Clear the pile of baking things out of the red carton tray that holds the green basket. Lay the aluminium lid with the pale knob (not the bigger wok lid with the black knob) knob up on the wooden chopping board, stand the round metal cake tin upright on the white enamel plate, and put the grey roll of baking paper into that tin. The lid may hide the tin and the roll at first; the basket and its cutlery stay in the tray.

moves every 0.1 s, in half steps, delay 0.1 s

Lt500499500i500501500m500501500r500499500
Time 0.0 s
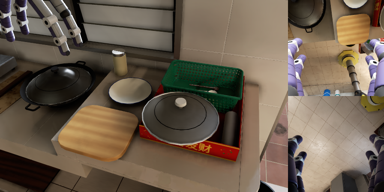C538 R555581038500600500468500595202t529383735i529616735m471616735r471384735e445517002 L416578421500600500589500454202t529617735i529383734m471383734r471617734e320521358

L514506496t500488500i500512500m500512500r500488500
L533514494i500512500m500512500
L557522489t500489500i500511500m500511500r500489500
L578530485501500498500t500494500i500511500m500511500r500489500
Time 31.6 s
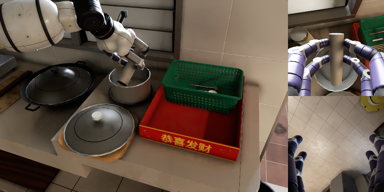C538 R555581038500600500468500595202t529383735i529616735m471616735r471384735e445517002 L482631474534578552584499446037t530533734i529470733m471470733r471533733e343574390

L499542497502500501500
L498530499t500472489i500539483r500463485
L498516499
hold
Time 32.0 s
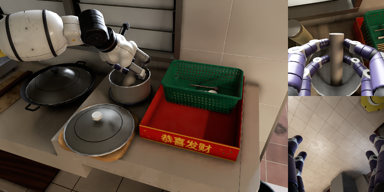C538 R556581038500600500468500595202t529383735i529616735m471616735r471384735e445516002 L483641474534578553584500446037t530532734i529470733m471470733r471533733e343577390

L500504500
hold
hold
Lt500479492i500530488m500529489r500472490
L501502503t500493498i500511497m500510497r500490497
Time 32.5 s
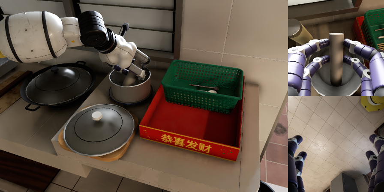C538 R555581038500600500468500595202t529383735i529616735m471616735r471384735e445516002 L482641474534578553584500446037t530532733i529470733m471470733r471533733e343578390

L501500503t500501500i500499500m500499500r500501500
L500494500t500503500i500497500m500497500r500503500
L498476496t500504500i500496500m500496500r500504500
L493454489t500507500i500491500m500491500r500507500
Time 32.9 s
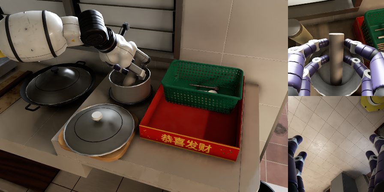C538 R555581038500600500468500595202t529383735i529616735m471616735r471384735e445516002 L482640474534578553584500446044t530536734i529466734m471466734r471536734e343577390

L486428476t500507500i500491500m500490500r500507500
L480414463t500504501i500494501m500493501r500504501
L472418452m500498501e476520498
L469428445e479530500
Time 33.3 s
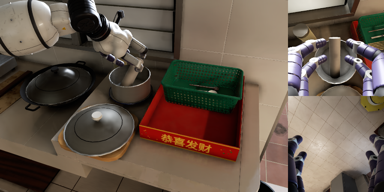C538 R555581038500600500468500595202t529383735i529616735m471616735r471384735e445517002 L479624468534577553584500446059t530543734i529458734m471457734r471543734e339578390

L468442447m500501500r500499500
L473450450
L479460460
L483470469
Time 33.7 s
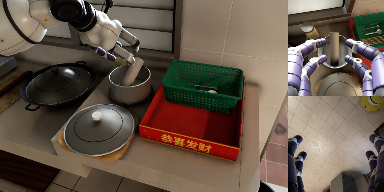C538 R555581038500600500468500595202t529383735i529616735m471616735r471384735e445517002 L472612456535577553584499446059t530542735i529458735m471458735r471542735e334587390

L491484483
hold
hold
L500500500
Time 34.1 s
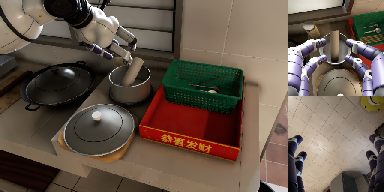C538 R555581038500600500468500595202t529383735i529616735m471616735r471384735e445516002 L471609453534578553584500446059t530542735i529458735m471458735r471542735e334587390

hold
hold
L500498500
hold
hold
